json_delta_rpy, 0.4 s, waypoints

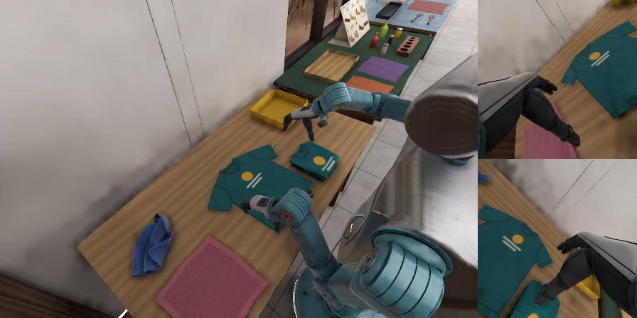R 452 -190 1060, 0 0 -100, 100 0 0, 96, tips 15 -12 123, 21 106 124, 4 106 125. L 376 165 998, -1 0 -100, -100 0 1, 96, tips 15 12 123, 21 -106 124, 4 -106 125. Base. Camera 163 478 1719, 45 -49 -75, -78 -62 -7

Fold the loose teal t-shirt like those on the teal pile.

{"right": {"position": {"x": -1.2, "y": 0.2, "z": -35.1}}, "left": {"position": {"x": 2.8, "y": 0.0, "z": -46.5}, "rotation": {"roll": -0.1, "pitch": 1.7, "yaw": 0.0}}, "base": {"forward": 0.0, "left": -0.1, "turn_left": 0.0}}
